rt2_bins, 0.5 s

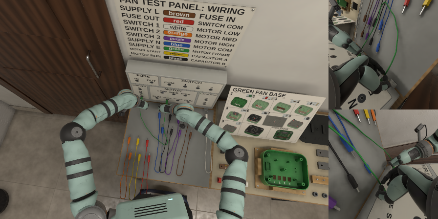R 647 42 57, 50 0 -87, 0 100 0, 0, tips 15 30 91, 16 48 92, 5 37 62. L 646 186 49, 38 32 -87, 0 94 35, 0, tips 15 -31 91, 15 -48 92, 5 -37 62. Base. Camera 223 -11 1146, 35 5 -93, 14 -99 0

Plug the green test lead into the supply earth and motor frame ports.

0 130 128 128 128 128 128 255 128 133 127 128 123 126 128 128 128 130 128 128 128 128 128 255 128 124 127 129 133 127 128 128 128 128 128 128
